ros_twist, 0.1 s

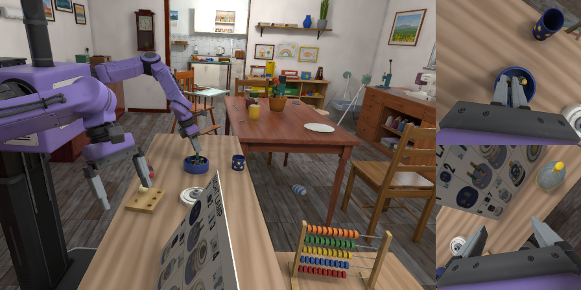R 446 -413 1002, 31 -15 -94, -63 -77 -9, 94. L 551 183 867, 33 15 -93, 43 -90 1, 12. Base. Camera 643 -925 1328, 0 93 -37, 100 2 5

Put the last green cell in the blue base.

right_twist: {linear: {x: 0.000, y: 0.000, z: 0.000}, angular: {x: 0.00, y: 0.00, z: 0.00}}
right_gripper: {position: 0.094}
left_twist: {linear: {x: 0.000, y: -0.001, z: -0.022}, angular: {x: 0.00, y: 0.00, z: 0.00}}
left_gripper: {position: 0.000}
cmd_vel: {linear: {x: 0.000, y: 0.000}, angular: {z: 0.00}}
